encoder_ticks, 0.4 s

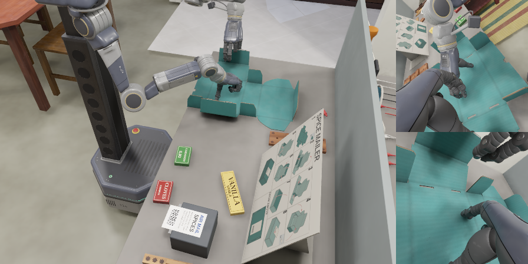R joints 17 30 -47 81 36 -64 -23, 517 -4 14, 4 2 -100, 61 79 4, 96, tips 15 -13 123, 23 102 125, 6 106 125, -10 40 66, -21 39 59. L joints 39 61 -67 84 82 -85 -47, 491 118 141, 0 8 -100, -10 99 8, 83, tips 15 12 123, 24 -86 126, 6 -86 126, -10 -40 66, -22 -40 59. Torso joints 587. Base. Camera 698 -1132 942, -19 67 -72, 97 26 -1
2240,2387,1508,2967,2458,1317,1782,96,15,-13,123,23,102,125,6,106,125,-10,40,66,-21,39,59,2490,2747,1288,3005,2976,1077,1512,83,15,12,123,24,-86,126,6,-86,126,-10,-40,66,-22,-40,59,587,0,0,2048

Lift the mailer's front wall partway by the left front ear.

2234,2387,1503,2935,2461,1318,1772,87,11,5,127,24,107,124,7,87,127,-10,40,66,-21,39,60,2541,2716,1287,3091,2977,1058,1543,66,15,12,123,24,-68,125,6,-66,125,-10,-40,66,-22,-40,59,586,0,0,2048
